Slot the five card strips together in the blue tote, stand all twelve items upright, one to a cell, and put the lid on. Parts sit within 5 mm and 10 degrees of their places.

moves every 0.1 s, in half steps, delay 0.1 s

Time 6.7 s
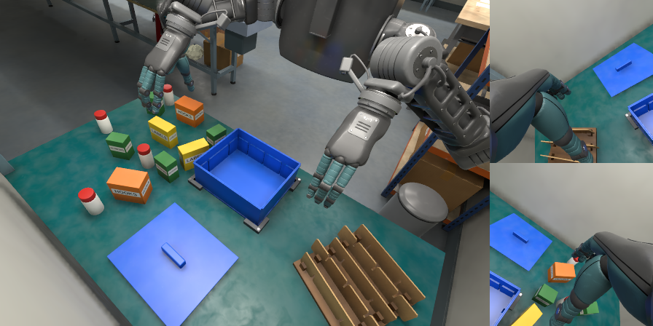C547 R463588381500600501439501421096t515488623i521606624m504606625r487607622e450579477 L545589327499600500560500580096t515512623i521394624m504394625r487393622e637588354

hold
B502500506
B508500521
B515499536
B518499543
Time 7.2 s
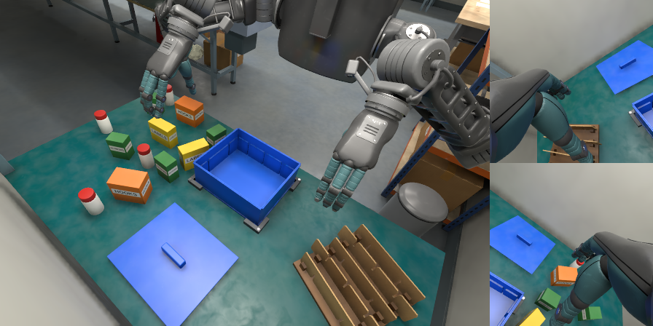C547 R467588372500600501444501417096t515488623i521606624m504606625r487607622e448579467 L552589323500600500556500583096t515512623i521394624m504394625r487393622e642588355

B516499537
B509499521
hold
hold
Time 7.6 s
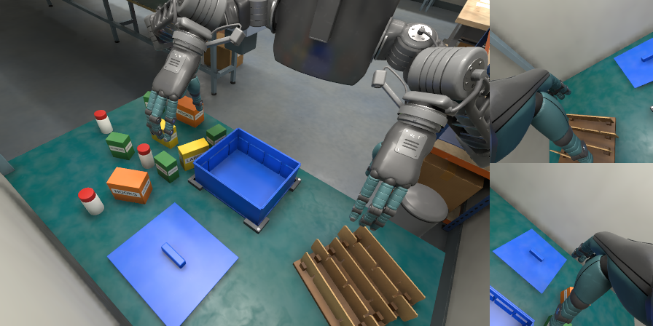C547 R472588360500600501450501413096t515488623i521606624m504606625r487607622e446579454 L560589317499600500550500587096t515512623i521394624m504394625r487393622e648588357

hold
hold
hold
hold
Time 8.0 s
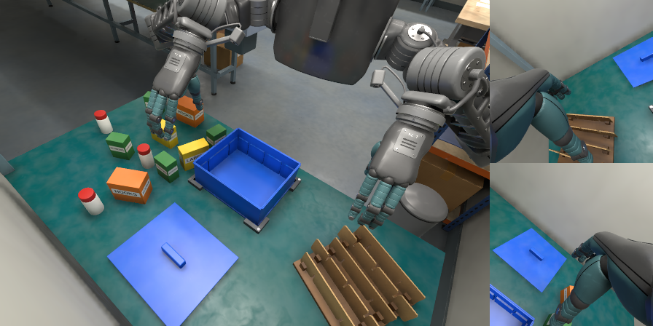C547 R472588361500600501450501413096t515488623i521606624m504606625r487607622e446579455 L560589317499600500550500587096t515512623i521394624m504394625r487393622e648588357

hold
hold
Re499496503 Le503496501
R500502500e498494504 L500502500e506492503
Re499490505 Le507488505
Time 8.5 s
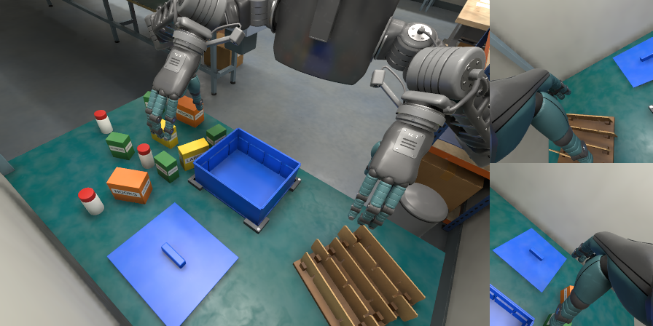C547 R472588361500600501450501413096t515488623i521606624m504606625r487607622e446578455 L560589317499600500550500587096t515512623i521394624m504394625r488393622e649587357

Re500488507 Le508486507
Re498484508 Le511482507
Re498482508 Le511478507
Re499482510 Le512478509
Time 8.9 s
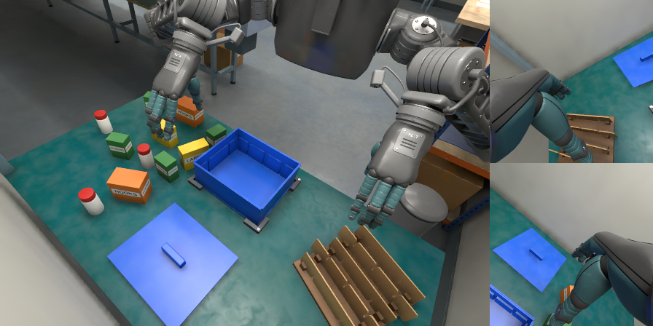C547 R472588361500600501450501413096t515488623i521606624m504606625r487607622e446575457 L560589317500600500550500587096t515512623i521394624m504394625r488393622e651583358

Re499478510 Le512474509
Re499478510 Le512474509
Re499478510 Le512474509
Re501478509 Le511474510
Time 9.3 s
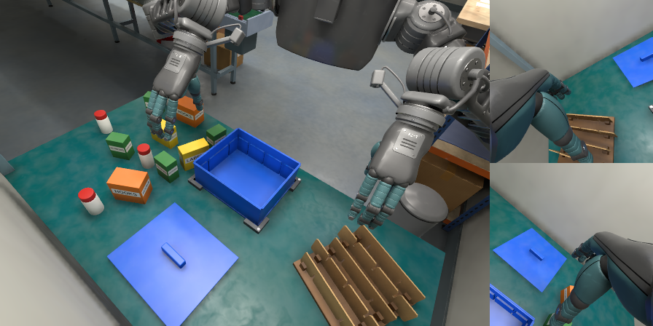C547 R472588361500600501450501413096t515488623i521606624m504606625r487607622e445570459 L560589317500600500550500587096t515512623i521394624m504394625r488393622e653577360

Re501476509 Le511472510
Re501474509 Le511470510
R500500500e501478509 Le509474508
Re501482506 Le508478507
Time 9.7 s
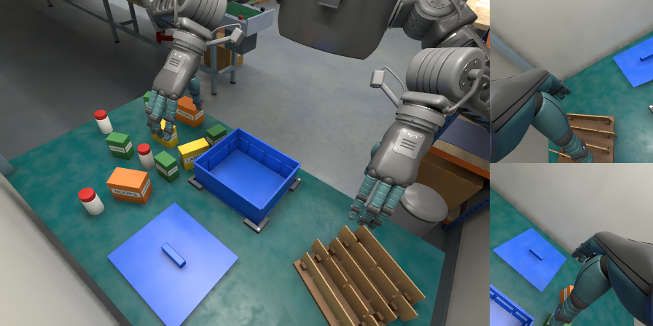C547 R472588361500600501450501413096t515488623i521606624m504606625r487607622e446565461 L560589317500600500550500587096t515512623i521394624m504394625r487393622e655571362

Re500484504 L501500502e506482506
Re500486504 Le505486504
R500498500 L500498500
Re500494500 Le501494502
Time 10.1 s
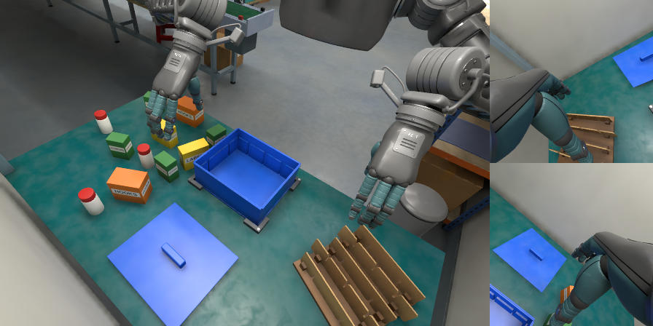C547 R472588361500600501450501413096t515488623i521606624m504606625r487607622e446562462 L560589318500600500550500587096t515512623i521394624m504394625r487393622e656568363

hold
hold
hold
hold
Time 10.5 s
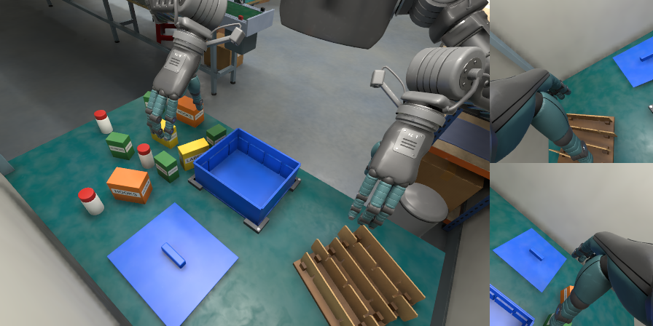C547 R472588361500600501450501413096t515488623i521606624m504606625r487607622e446562462 L560589317500600500550500587096t515512623i521394624m504394625r487393622e656568363

hold
R500500500
R501502502499498498500
R505504504501496497500e503516505
R508508507500496496500e506524506
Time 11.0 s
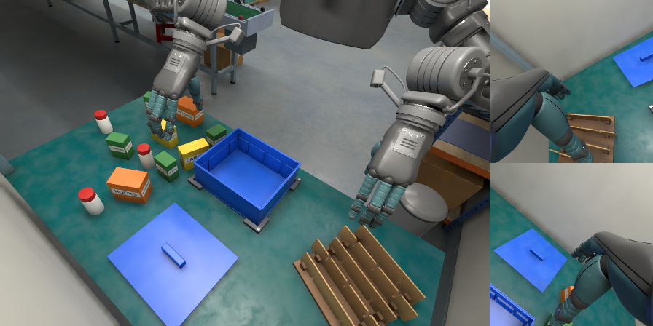C547 R472588361501600501451501413096t515488623i521606624m504606625r487607622e446563463 L560589317500600500550500587096t515512623i521394624m504394625r487393622e656568363

R512510509499494494500e506528510
R511512515499492494500e506532515
R508514518499490494500e509540520
R508516521498490492500e511544523
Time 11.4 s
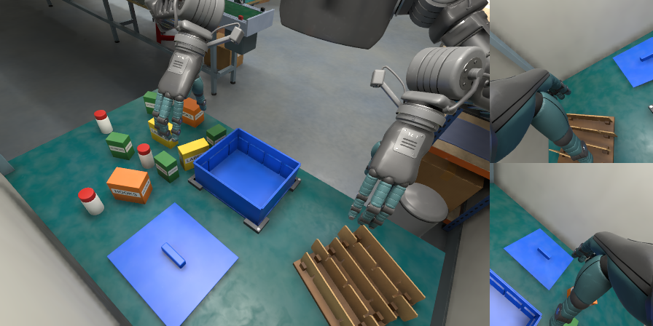C547 R475591364506600500456502410096t515488623i521606624m504606625r487607622e447570466 L560589317500600500550500587096t515512623i521394624m504394625r487393622e656568363

R505518525498490492500e514548529
R500520528498490492500e516552535
R496520533497492490500e518552538
R489520537496494493500e521552543
